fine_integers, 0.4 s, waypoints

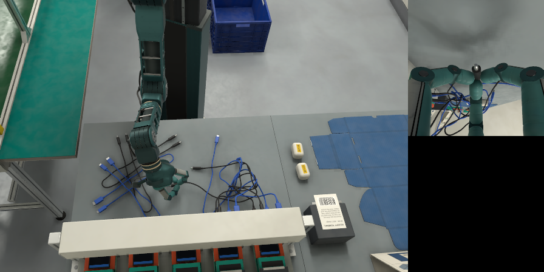R 434 235 44, -25 46 -85, -97 -12 22, 6, tips 0 -12 137, 14 8 137, -6 3 136. Base. Camera 838 427 1086, -50 -15 -85, -35 94 4
43370,23477,4421,-20993,19556,7691,632,0,-1180,13667,1375,794,13693,-580,335,13596,0,0,0

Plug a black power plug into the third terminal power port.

42266,21671,3184,-21822,19284,8263,0,0,-500,13163,477,295,13039,-129,84,13245,-1,1,2
